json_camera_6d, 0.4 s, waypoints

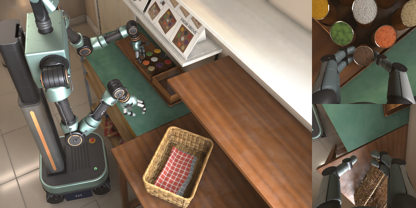R -94 42 1692, 38 47 80, 89 -41 -18, 33, tips 0 -26 145, 12 25 147, -12 25 146. L -98 -300 2141, 19 68 71, -21 73 -64, 38, tips 0 28 145, 12 -28 147, -12 -28 146. Base. Camera 1484, 3 -65 -76
{"right": {"position": [-0.094, 0.042, 1.692], "rotation": [-0.244, -0.778, 0.578, 0.894, -0.412, -0.176], "gripper": 0.033, "thumb": [0.000, -0.026, 0.145], "index": [0.012, 0.025, 0.147], "middle": [-0.012, 0.025, 0.146]}, "left": {"position": [-0.098, -0.300, 2.141], "rotation": [0.959, 0.026, -0.282, -0.210, 0.735, -0.645], "gripper": 0.038, "thumb": [0.000, 0.028, 0.145], "index": [0.012, -0.028, 0.147], "middle": [-0.012, -0.028, 0.146]}, "base": [0.000, 0.000, 0.000]}

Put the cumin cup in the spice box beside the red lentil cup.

{"right": {"position": [-0.094, 0.041, 1.692], "rotation": [-0.244, -0.778, 0.579, 0.894, -0.412, -0.177], "gripper": 0.033, "thumb": [0.000, -0.026, 0.145], "index": [0.012, 0.025, 0.147], "middle": [-0.012, 0.025, 0.146]}, "left": {"position": [-0.098, -0.301, 2.141], "rotation": [0.959, 0.027, -0.282, -0.210, 0.734, -0.646], "gripper": 0.044, "thumb": [0.000, 0.031, 0.145], "index": [0.012, -0.030, 0.147], "middle": [-0.012, -0.031, 0.146]}, "base": [0.000, 0.000, 0.000]}
